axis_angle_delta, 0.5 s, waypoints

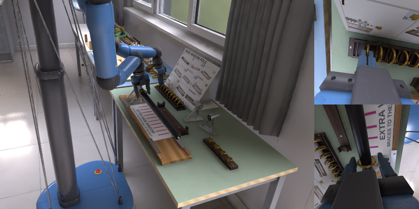R 362 62 107, 20 2 -98, -98 -1 -20, 60. L 580 294 51, 21 0 -98, -1 -100 0, 7. Base. Camera -132 -1263 781, 36 81 -46, 92 -38 4

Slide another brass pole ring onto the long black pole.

right position: 0.1 -0.3 2.0; rotation: 0.91 -0.41 -0.01 1.6; gripper: 6.4
left position: -0.5 -0.1 2.1; gripper: 0.0
base: 0.0 0.0 0.0
